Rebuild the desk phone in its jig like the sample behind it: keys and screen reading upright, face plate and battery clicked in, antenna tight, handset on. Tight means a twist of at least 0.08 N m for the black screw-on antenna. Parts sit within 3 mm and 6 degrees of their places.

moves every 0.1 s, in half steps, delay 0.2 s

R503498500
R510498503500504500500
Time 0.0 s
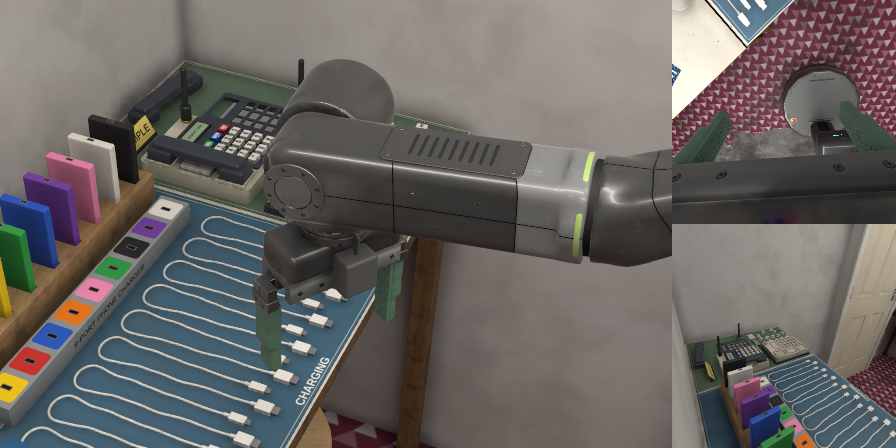C539 R511677423500600500584500554110e589597379

R523500507500512500500
R550500514500526500500
R579502522500542500500
R602520529500554500500
R613544533500560500500
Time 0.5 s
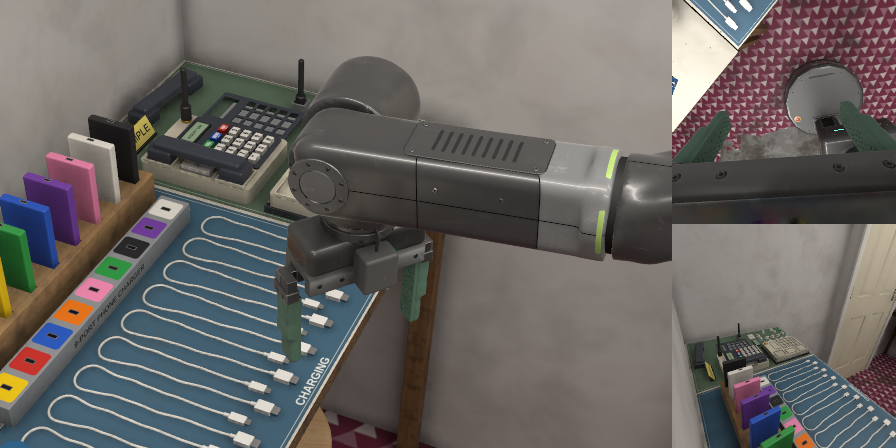C539 R518677425500600500591500542110e593596379

R617570535500562500500
R619590534500564500500
R613598533502562499500
R603598530502556499500
R583582524502544499500
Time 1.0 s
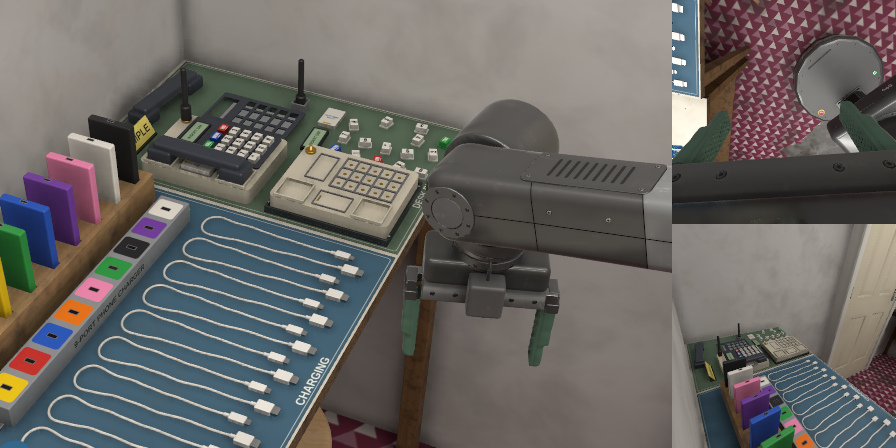C539 R548694434499600499599500485110e606595375

R555558515502528499500
R527534509502514499500
hold
hold
R502498499500500500500
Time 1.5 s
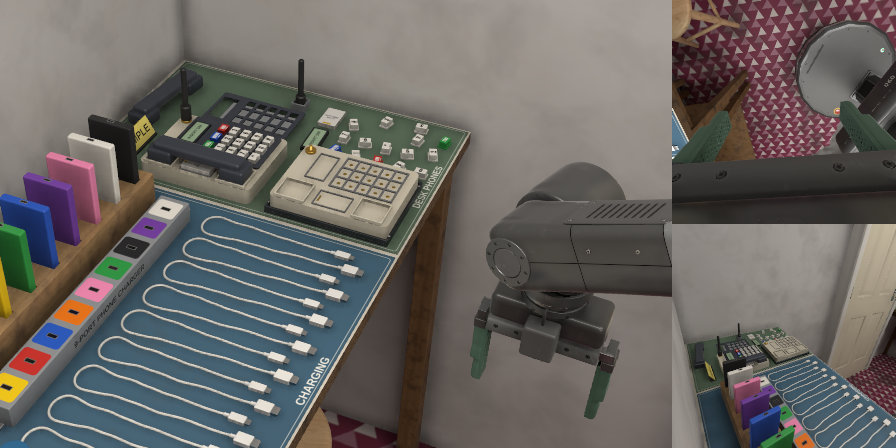C539 R564710439500600500590500457110e605595378

hold
B502499500
B506496501
B512492503
B518488505
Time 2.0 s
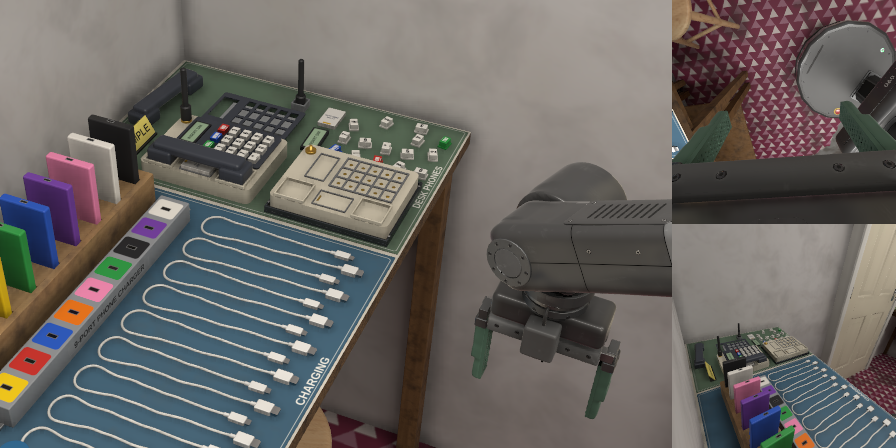C539 R564710439500600500590500457110e605595378

B524484506
B530481507
B535477508
B540474510
B544472511
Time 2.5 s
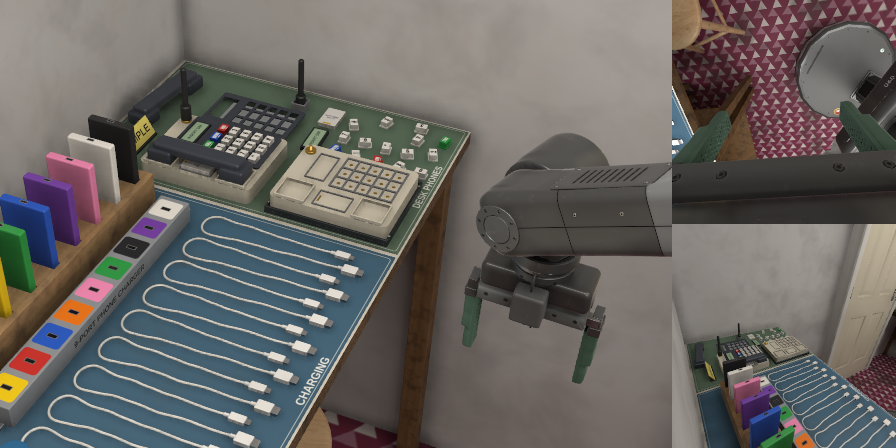C539 R563710453500600500591500459110e604595391

B548469511
B551467512
B555465513
B557463514
B559462514
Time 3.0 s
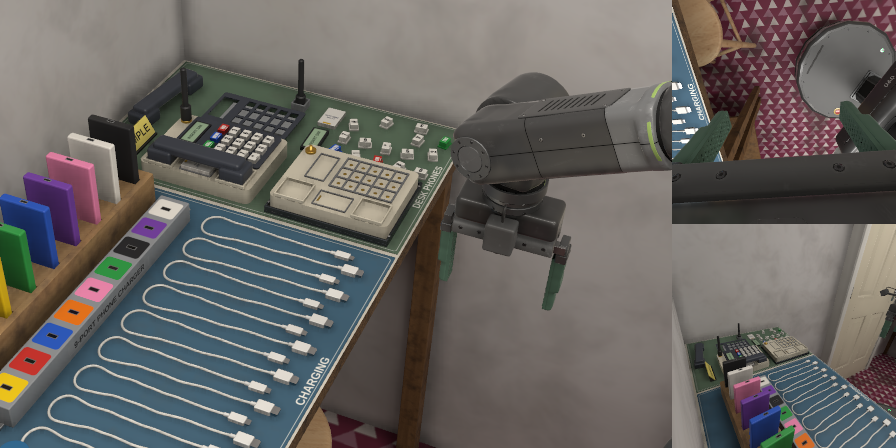C539 R558710481500600500593500463110e603595419

B560462514
B561461514
B561461515
B560462515
B558463514
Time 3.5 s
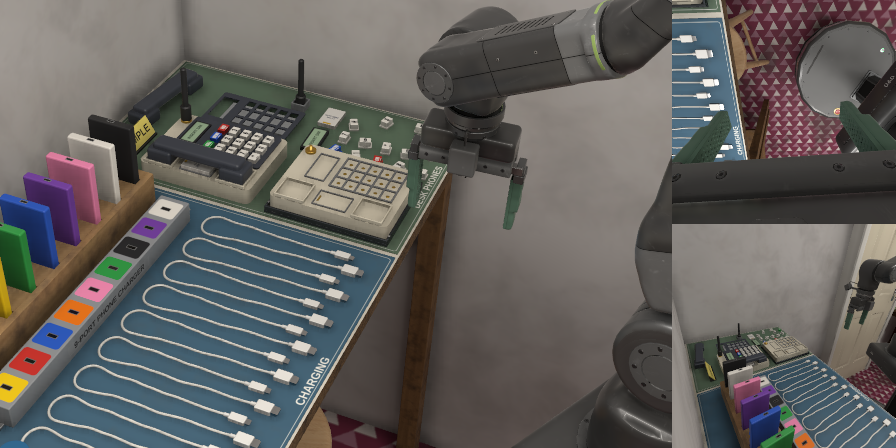C539 R551710516500600500595500468110e599595457

B556463513
B554465513
B552467513
R499500498 B548470512
B544472510
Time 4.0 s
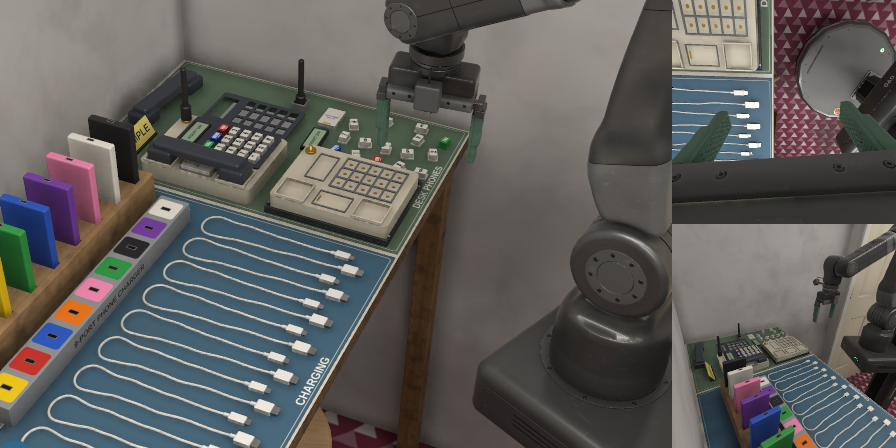C539 R543710550500600500596500473110e593595493

B539475509
B534477508
B528481507
B523485506
B518489504
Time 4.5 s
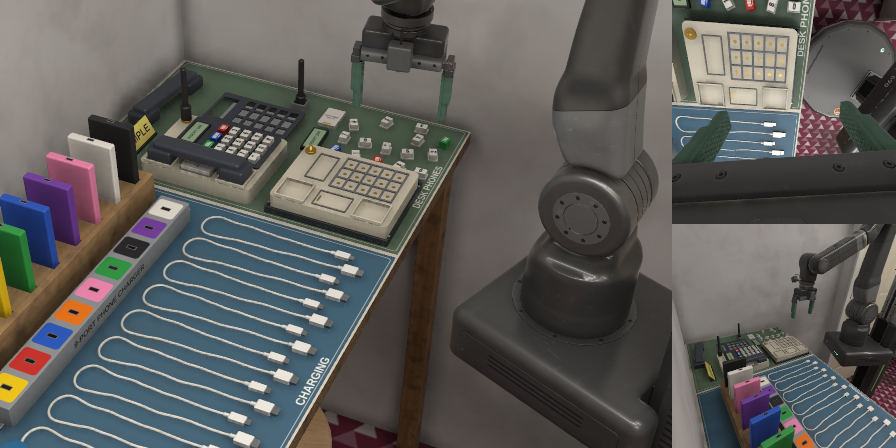C539 R535710573500600500597500477110e588595519

B512492503
hold
hold
hold
hold
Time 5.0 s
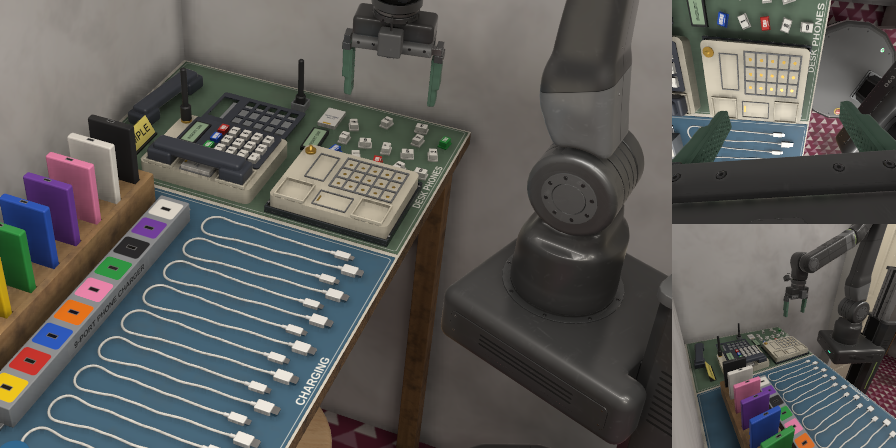C539 R533710580500600500597500478110e585595529

hold
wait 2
R500502500
R500512500e500512500
R502526499e502528499
R502540499e500540500
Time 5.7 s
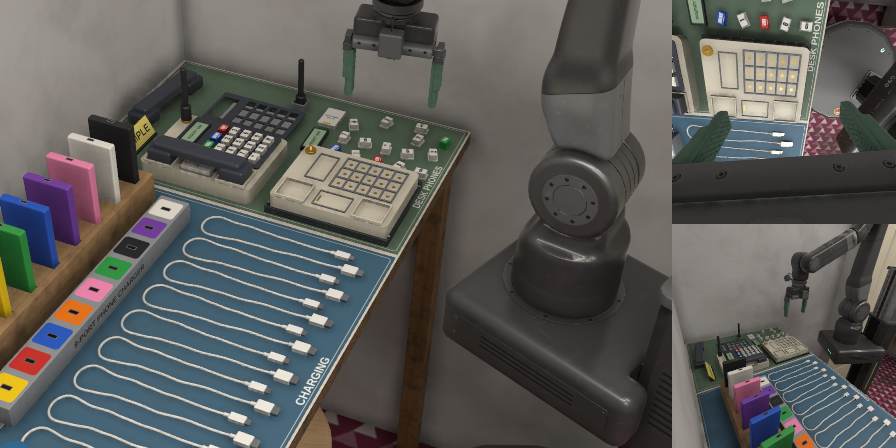C539 R533711579500600500597500478110e585595529

R500550500e495542504
R500550500e495542504
R500544500e498542501
R502540499e502542499
R500540500e500542500
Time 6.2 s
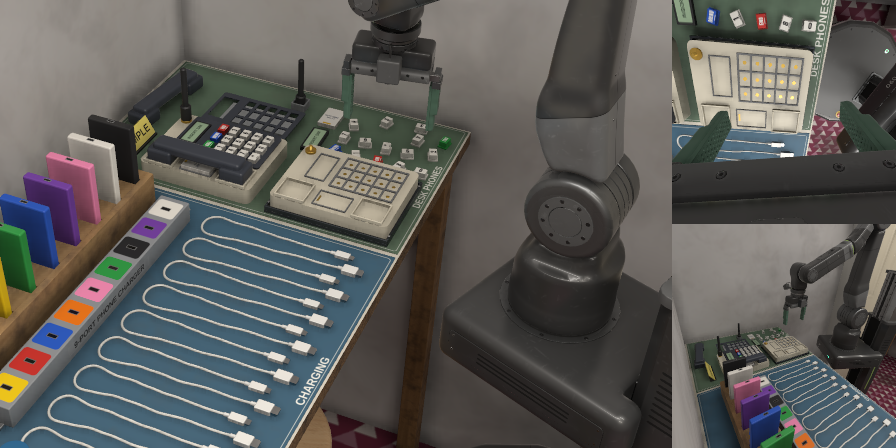C539 R533722579500600500597500478110e584605529

R500536500e503540498
R500522500e509536495
hold
hold
hold
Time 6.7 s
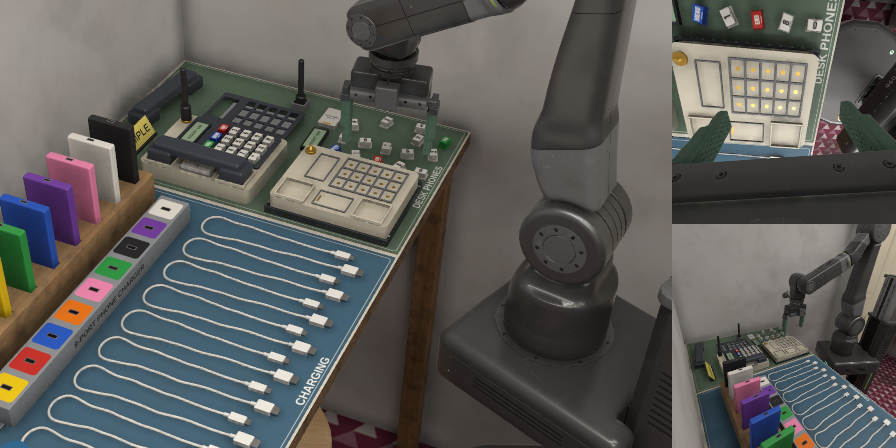C539 R533731579500600500597500478110e585616529

hold
hold
R511500514502504499460
R523500533504508499460
R542500559506514498460
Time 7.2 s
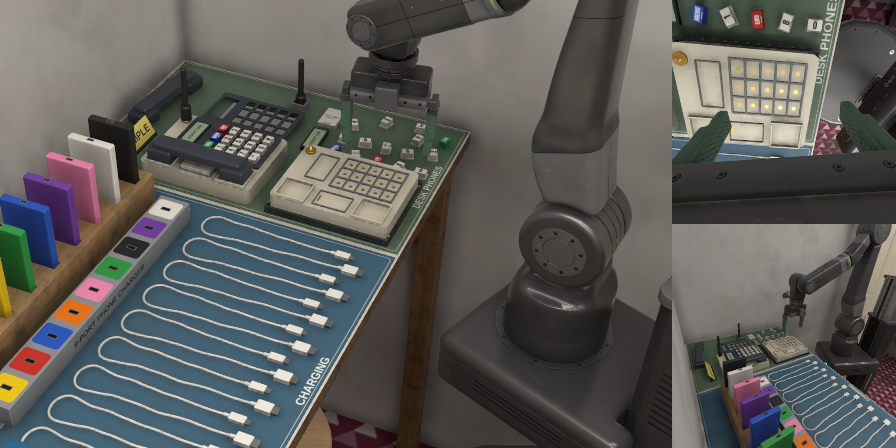C539 R533731579500600500597500478110e586616528

R559504581509518498460
R567520595510522497460
R571540599509524495460
R570560598511524494475
R565572591511522494500
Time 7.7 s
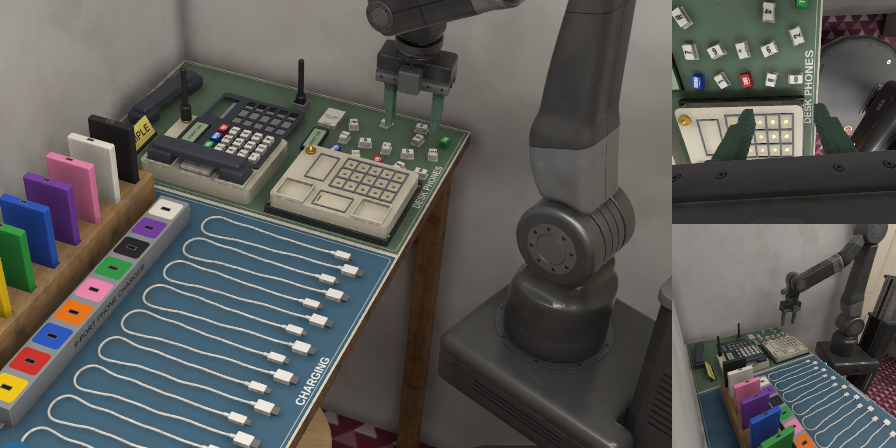C539 R545733597502600506593500464048e583617533

R549564568508516497500
R532548544506510498500
R515526519
hold
R502500499502500499500
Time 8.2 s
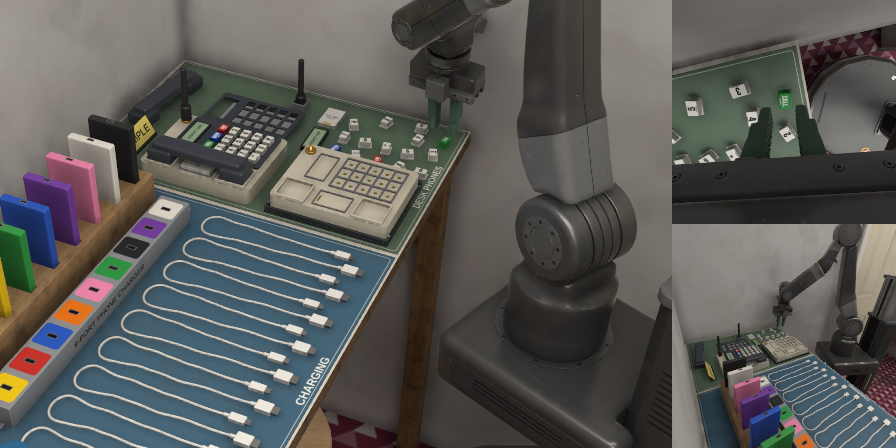C539 R559749617506599511586500449023e574621553

hold
R499498498
R499500498
R499510498
R502520499
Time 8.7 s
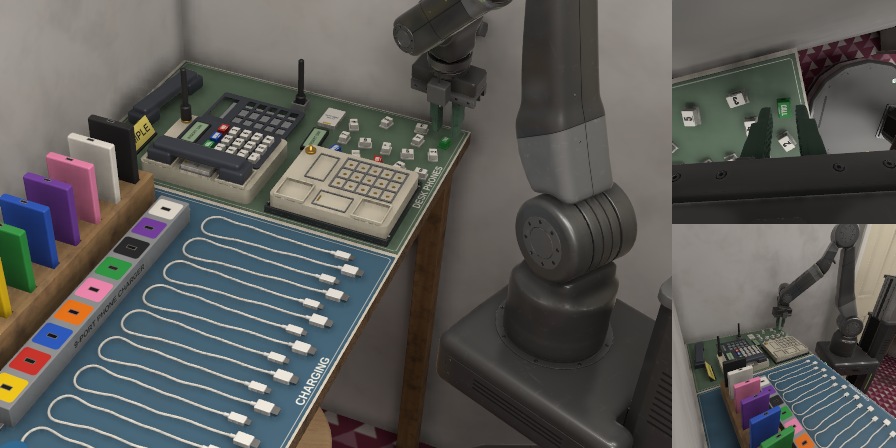C539 R560750618507599512586500448023e574622554

R502524499
R500520497
R499512498
hold
hold
